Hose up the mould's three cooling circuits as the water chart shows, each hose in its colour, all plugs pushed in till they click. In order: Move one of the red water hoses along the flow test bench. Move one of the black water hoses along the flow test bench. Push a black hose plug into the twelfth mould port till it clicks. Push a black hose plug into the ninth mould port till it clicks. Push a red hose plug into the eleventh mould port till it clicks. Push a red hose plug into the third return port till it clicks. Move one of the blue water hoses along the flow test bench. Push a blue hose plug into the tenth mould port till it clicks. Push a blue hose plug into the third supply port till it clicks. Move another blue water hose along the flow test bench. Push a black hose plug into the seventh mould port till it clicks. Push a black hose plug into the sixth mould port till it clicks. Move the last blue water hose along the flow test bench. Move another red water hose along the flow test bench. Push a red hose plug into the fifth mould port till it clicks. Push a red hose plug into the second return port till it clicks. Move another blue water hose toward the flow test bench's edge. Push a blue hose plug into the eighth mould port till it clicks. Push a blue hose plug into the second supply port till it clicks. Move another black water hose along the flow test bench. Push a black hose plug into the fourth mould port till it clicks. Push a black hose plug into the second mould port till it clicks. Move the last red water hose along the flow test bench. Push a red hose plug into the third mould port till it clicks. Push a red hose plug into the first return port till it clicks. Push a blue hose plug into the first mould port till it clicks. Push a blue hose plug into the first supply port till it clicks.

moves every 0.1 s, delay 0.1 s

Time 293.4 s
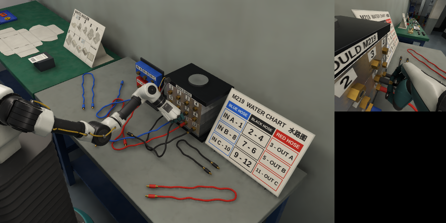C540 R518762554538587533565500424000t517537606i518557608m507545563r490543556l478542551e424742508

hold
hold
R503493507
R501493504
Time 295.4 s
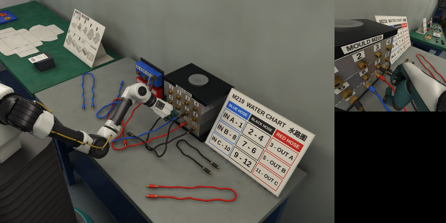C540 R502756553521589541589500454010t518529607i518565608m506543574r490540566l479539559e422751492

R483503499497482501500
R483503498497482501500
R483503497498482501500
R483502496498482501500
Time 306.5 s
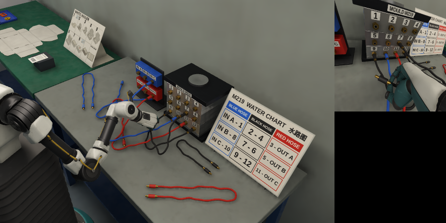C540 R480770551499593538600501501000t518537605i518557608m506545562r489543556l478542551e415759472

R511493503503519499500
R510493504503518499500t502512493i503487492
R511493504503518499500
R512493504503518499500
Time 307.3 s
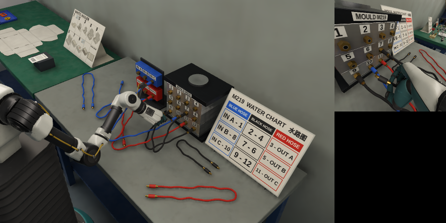C540 R493766555523589540586500450000t518537605i518557608m506545562r489543556l478542551e412757494

R514495507502518498500
R513496508502516498500
R512498508502514498500
R511500508501510498500
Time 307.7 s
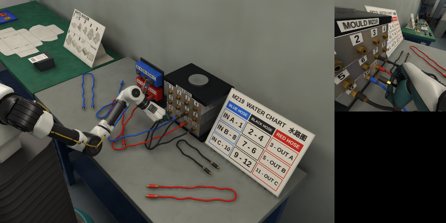C540 R499765558534587536572501430000t518537605i518557608m506545562r489543556l478542551e413752505

R509500507501505499500
R506501505500502499500
R503499502500501499500t501509496i502490495r500500499
R500499501t501508496i502492495
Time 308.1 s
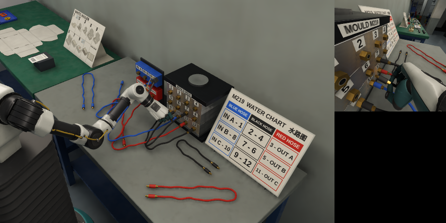C540 R504766561538586534566500425000t518537605i518557608m506545562r489543556l478542551e414749509

hold
hold
hold
hold
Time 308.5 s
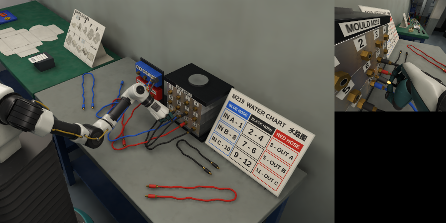C540 R504766561539586534566500425000t518537606i519557608m506545562r490543556l478542551e414749509

hold
R499497498
hold
hold
hold
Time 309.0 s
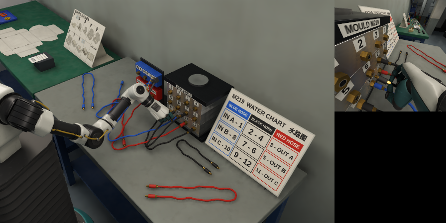C540 R504766561539586534566500425000t518537606i519557608m506545562r490543556l478542551e414749509

R499494500
R500492500
R500492500
R499496499
hold
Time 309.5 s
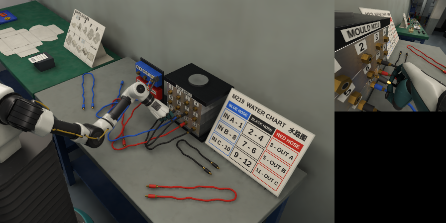C540 R504764561539586534566500425000t518537606i519557608m506545562r490543556l478542551e415749509

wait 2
R499498501
R499499502
R500498503
R501498503
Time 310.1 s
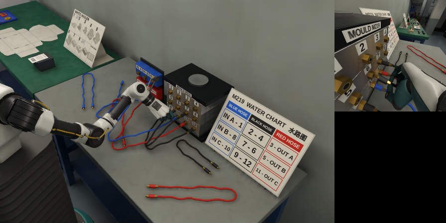C540 R504765561539586534566500425000t518537606i519557608m506545562r490543556l478542551e415748510

R502497503
R502496502
R501494502501500500500
R501491502t501510495i501489494
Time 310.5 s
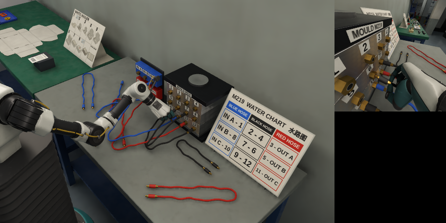C540 R505764562538586534566500425000t517537605i519557608m506545562r490543556l478542551e415747511

R501489501t502512494i502487493
R501489501t502514493i503486492
Rt503515492i503484490
Rt504517490i504483488
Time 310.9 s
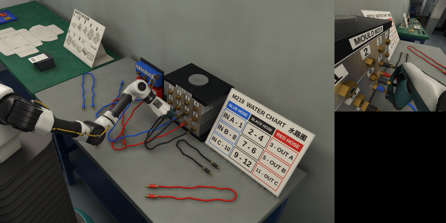C540 R506762562538586534566501425000t516538605i518557608m506545562r490543556l478542551e416746511

Ri504482488
hold
Rt503517490
hold
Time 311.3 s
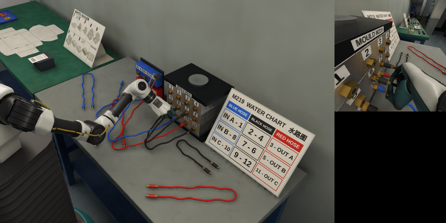C540 R506762563538586534566501425000t516538605i518557608m506545562r490543556l478542551e416746512

R500496500
R500495501
R500495502
R501495504
R502495506
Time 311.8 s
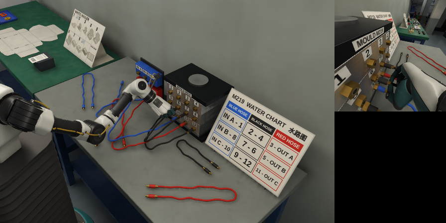C540 R506761563538586534566500425000t516538605i518557608m506545562r490543556l478542551e416746512

R504495508
R505496510
R506496510
R505497511
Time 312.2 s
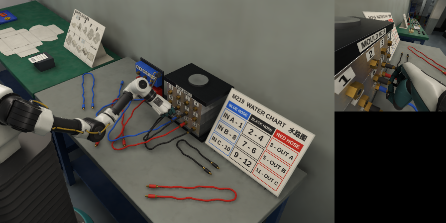C540 R507761565538586534565500424000t515538605i518557608m506545562r490543556l478542551e417743515

R504496510
R504496509
R502497504
R500497500
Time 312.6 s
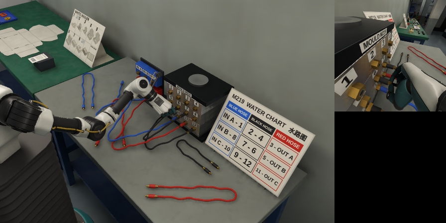C540 R507761565539586534565501424000t515538605i518558608m506545562r490543556l478542551e417743515

hold
hold
hold
hold
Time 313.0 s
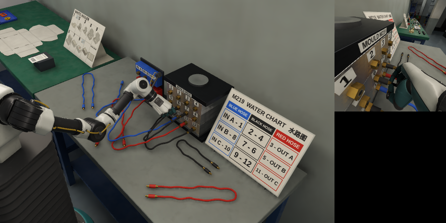C540 R507761565538586534566500425000t515538605i518557608m506545562r490543556l478542551e417744514

R499497501t505515491i504484489m500500501r500500501
R499498500t504506497i502493494m500499505r500498503l501499503
R498498500t503494501i500505498m500499509r500498505l501497505
R497495499t502489502i499510500m500501508r500498508l501498507
R494487497500498500500t501488502i498510500m500500506
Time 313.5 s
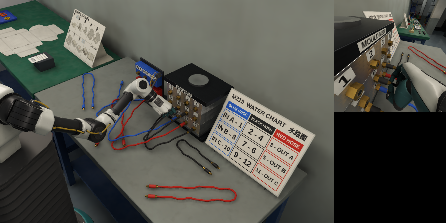C540 R507761564538586534566501425002t517535605i519560607m506544569r490541560l479540555e417745513

R491481494499495501500m500499504r500500504l500500504
R490481494498490501500t500498500i500502500r500500502
R490485495498485501500i500499500m500500501
R491490496498483502500
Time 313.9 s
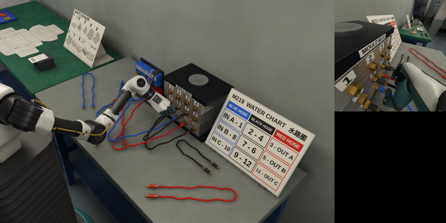C540 R504755563534587537573500432015t517526607i517569608m506543574r490540566l479539560e417747509

R491493496497483502500
R491495497497482502500
R490496498497482501500
R490498498497483501500
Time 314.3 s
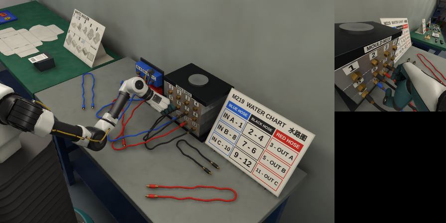C540 R500753562521589540588500453014t517526607i517567608m506544574r490540566l479539560e419750502

R490499498497483501500
R491500499497482501500
R491501499497482501500
R491501499497483501500
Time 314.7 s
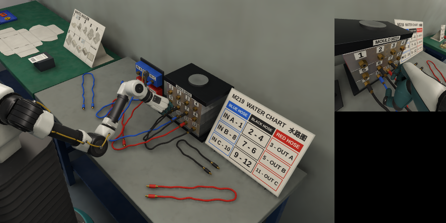C540 R496754561510591540597500477014t517526607i517567608m506544574r490540566l479539560e421751494

R490501499497482501500
R490501499497482500500
R490501499498483500500
R489501499497483500500
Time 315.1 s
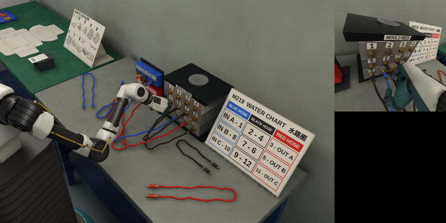C540 R492755561499593537600500502014t517526607i517567608m506544574r490540566l479539560e423751487

R489501499497482500500
R489502500497482499500
R489502499497483499500
R488502499497483499500
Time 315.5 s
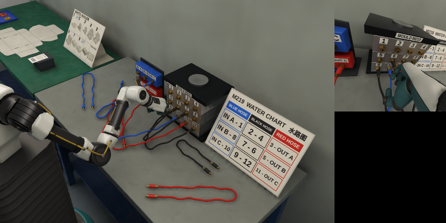C540 R488757561491595531596500528014t517526607i517567608m506544574r490540566l479539560e426750481

R487501499498483499500
R486503499498482499500
R485503499498482499500
R484503500497483498500
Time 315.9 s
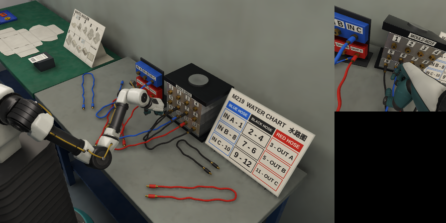C540 R482758560485596525586500551014t517526607i517567608m506544574r490540566l479539560e428749475

R482504499498484498500
R480504499498487499500
R480505498499490499500
R486502499
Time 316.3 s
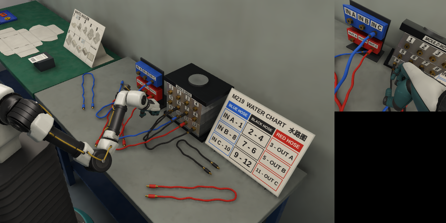C540 R475761560483597518573500568014t517526607i517567608m506544574r490540566l479539560e427750472

R494500499500498500500
hold
hold
hold
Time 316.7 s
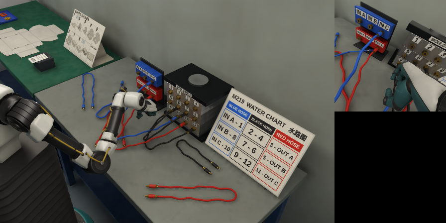C540 R473762559483597517571500571014t517526607i517567608m506544574r490540566l479539560e427750471

hold
B499503501
B496510504
B492521507
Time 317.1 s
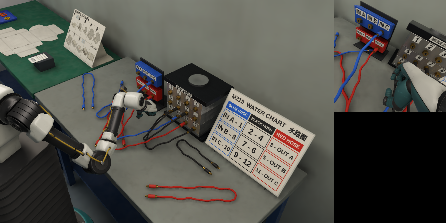C540 R472762560482597517571500571014t517526607i517567608m506544574r490540566l479539560e425750472

B488532511
R494496501 B485541515
B482549517
B480553519
